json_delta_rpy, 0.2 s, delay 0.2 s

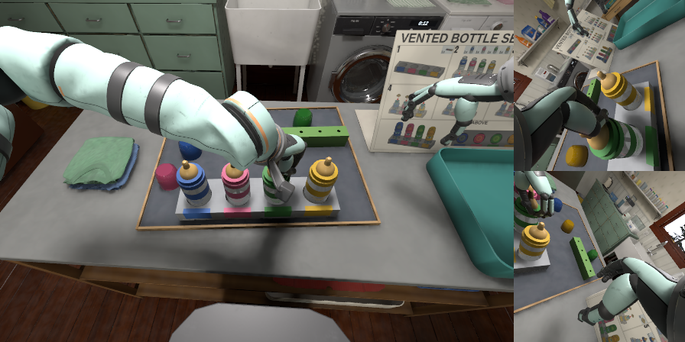R 469 -286 213, 0 0 -100, 82 57 0, 63, tips 12 2 104, 18 77 105, 3 77 105. L 413 -41 137, 5 -1 -100, -75 66 -4, 0, tips 23 -44 95, 14 -49 102, 3 -51 100. Base. Head 3 45. Camera 151 -1 492, 59 5 -81, 6 -100 -1

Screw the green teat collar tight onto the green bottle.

{"right": {"position": {"x": -1.1, "y": 0.6, "z": 0.7}}, "left": {"position": {"x": -1.5, "y": 0.9, "z": 1.0}, "rotation": {"roll": -0.4, "pitch": -0.2, "yaw": -21.1}, "thumb": {"thumb_x": -1.4, "thumb_y": 4.1, "thumb_z": 3.0}, "index": {"index_x": -0.5, "index_y": -1.2, "index_z": 1.5}, "middle": {"middle_x": -0.7, "middle_y": 1.0, "middle_z": 0.4}}}
